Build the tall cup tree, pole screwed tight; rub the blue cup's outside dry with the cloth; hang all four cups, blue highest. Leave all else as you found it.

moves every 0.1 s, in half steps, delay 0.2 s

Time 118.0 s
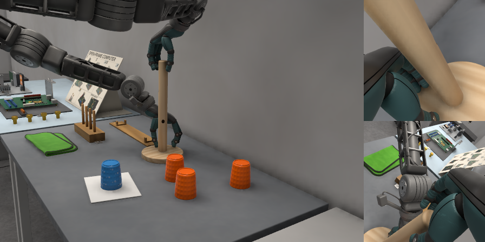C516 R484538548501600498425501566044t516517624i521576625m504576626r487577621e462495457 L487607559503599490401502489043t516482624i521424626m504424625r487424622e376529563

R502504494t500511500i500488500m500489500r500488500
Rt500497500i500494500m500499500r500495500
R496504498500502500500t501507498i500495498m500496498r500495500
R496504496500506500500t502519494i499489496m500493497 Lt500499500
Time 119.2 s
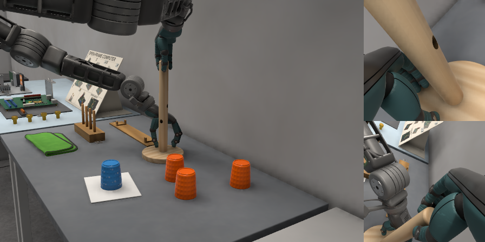C516 R485539548499600498490502599021t516529624i521564625m504566626r487559621e467495438 L487607559503599490401502489042t517481624i521424626m504424625r487424622e376529563

R496500498502596500500
R496500496500596502500
R494500496500598502500 Lt496499500m500498503
R494500498500598502500
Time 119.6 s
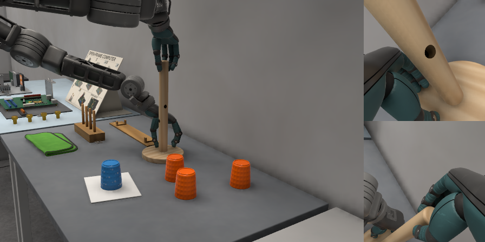C516 R485539548498600499555502584021t516530623i521565625m504567626r487559621e467493437 L487607559503599490401502489042t517481624i521424626m504424625r487424622e376529563

R494502498500598500500 Lt495499500
R494502496500598500500
R494502496500598502500 Lt495499500
R494502496498598502500 Lt494499500
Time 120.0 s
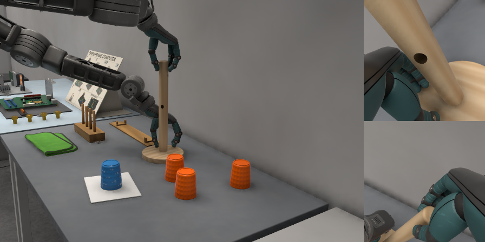C516 R485539548498600501595501530021t516530623i521565625m504567626r487559621e465494450 L487607558503599490401502489042t517482625i521424626m504424625r487424622e376529563

R492502496498598502500
R492502496498598502500
R492502496500598504500 Lt494499500
R490504496498594504500
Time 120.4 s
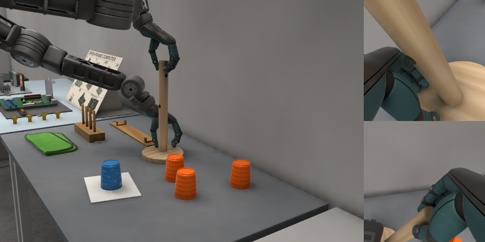C516 R486539548500600503593501463021t517530623i521565625m504567626r487559621e457496467 L487607558503599490401502489043t516482625i521424626m504424625r487424622e376529563

R490504496498586504500 Lt493499500
R490502498500570502500 Lt493499499
R490502498500542502500 Lt493498499
hold
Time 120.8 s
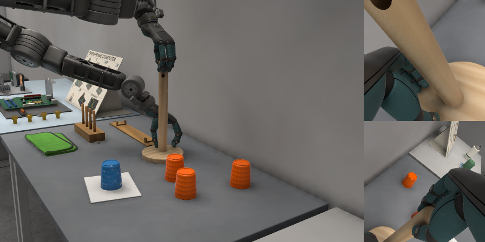C516 R486539548501600502554502416021t517530623i521565625m504566626r487559621e448489482 L487607558503599490401501489043t516482625i521424626m504425625r487424622e376529563

hold
hold
R490502498500498502500t501517495i499489497m500493498e504480496
R490502498500494502500t500504499i500497499m500498499e506480494 Lt497499500
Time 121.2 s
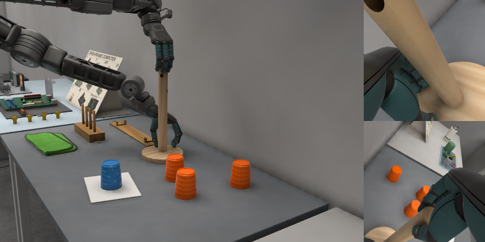C516 R486539548501600502543501410021t517530623i521565625m504566626r487559621e446488485 L487607558503599490401502489042t513482624i521424626m504425625r487424622e376529563

R490502498500492502500t500499500i500501500m500501500r500502500e508490492 Le500508486
R490504498500486502500t500497500i500503500m500504500r500504500 Lt498498500m499496503
R492504498500460502500t499494500i500506500m500507500r500509500
R492502498500430502500t498488500i500510499m500510499r500514500 Lt499498500
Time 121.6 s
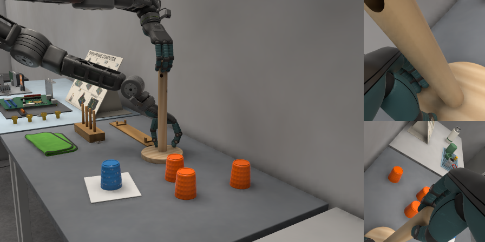C516 R486539548501600502547501412025t518528624i522567626m504568626r487560621e447486483 L487607558503599490401502489042t513482624i521424626m504425625r487424622e376529563

R494504498500402502500t498491500i499509499m500506499r500512500
R494504498500388502500i499504500r500508500e559478402 Lt500499501
R492502496500382500500 Lt501499501
R490502496500382500500e544478397
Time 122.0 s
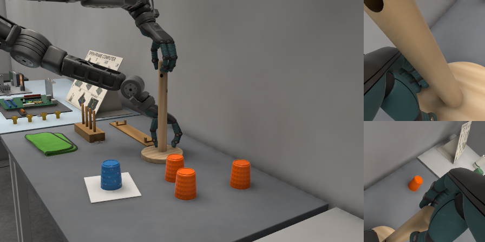C516 R486539549499600502585502448044t516518624i521577625m504577625r487575621e458483468 L487607558503599490401502489042t513481624i521424626m504424625r487424622e376529563

R490504496500382500500i500499500e536488397 Lm500496504e496514490
R492504496498382500500t500500501e527498403 Lt502499501
R494500496500388500500e519502415
R496504496500394502500e512502430 Lt502500500e498510486
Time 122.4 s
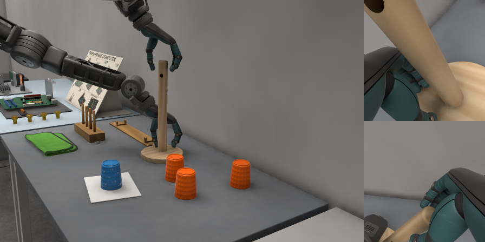C516 R485539548498600500596502528045t515517624i521577625m504577625r487576621e466480447 L487607558502599490401501489042t513481624i521424626m504424625r487424622e376529563

R496502496500402502500 Lm499496503
R498502496500410502500 Lt502500500
R498506498500418502500 Lt503500500
R496506498500420500500
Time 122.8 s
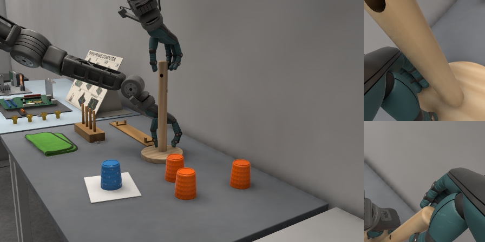C516 R485539548499600498553502585045t515517625i521576625m504577625r487576621e468482436 L487607558503599490401502489042t513482624i521424626m504425625r487424622e376529563

R496504498500418500500
R494504498500416500500 Lm498495503
R494504498500410500500e488558548 Lt504500500
R494506496498402500500e479560573
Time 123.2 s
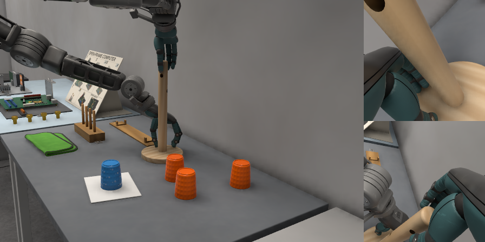C516 R485539548499600498498502600045t515517625i521576625m504577625r487576621e467488438 L487607559503599490401502489042t514482624i521424626m504425625r487424622e376529563

R494510494498402500500 Lm499495504
R494506496498406500500 Lt505500501
R494504496500430500500
R492502498500464500500
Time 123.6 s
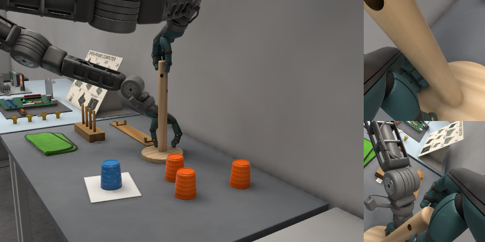C516 R485539547500600498437502577045t515517625i521576625m504577625r487576621e463495455 L487607558503599490401502490042t514482624i521424626m504425625r487424622e376529563

hold
hold
Rt500502500i500499500r500499500
R496504496t500513500i500488500m500489501r500488500 Lt505499501m498494504
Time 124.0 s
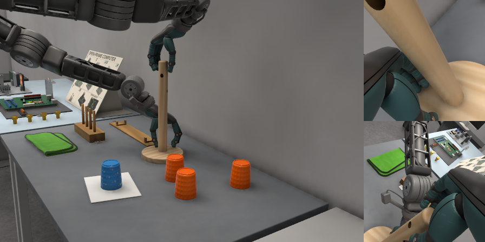C516 R485539547501600498420501560045t515517625i521576625m504577625r487576621e461494461 L487607559503599490401502490042t515481624i521424626m504425625r487424622e376529563

R498504496
Rt500512500i500488500m501488500r500488500
R496504498498502500500t500503499i500498499m501500499r500496500 Lt505500500m499494504
Rt501514495i500493497m500498498
